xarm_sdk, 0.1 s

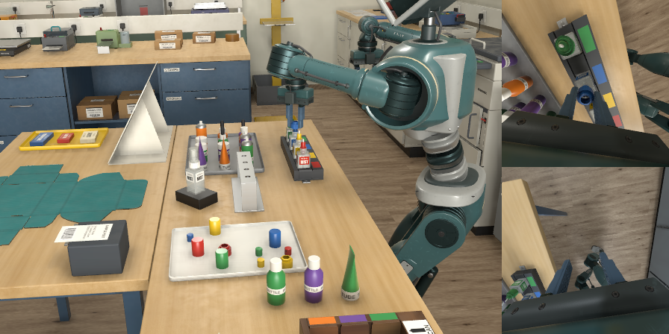R 308 -418 191, 0 0 -100, -82 -58 0, 52. L 441 -70 117, 0 0 -100, -100 9 0, 29. Base. Camera -236 1572 650, 43 -83 -36, -89 -45 -2
right.set_servo_cartesian([308.2, -418.0, 190.7, -179.9, 0.0, -54.8])
right.set_gripper_position(403)
left.set_servo_cartesian([441.5, -70.2, 117.4, -179.9, -0.1, -95.0])
left.set_gripper_position(222)
base.move(0.0, 0.0, 0.0)

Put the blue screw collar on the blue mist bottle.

left.set_servo_cartesian([441.5, -70.2, 115.9, -179.9, -0.1, -95.0])
left.set_gripper_position(0)
base.move(-0.1, 0.2, 0.0)
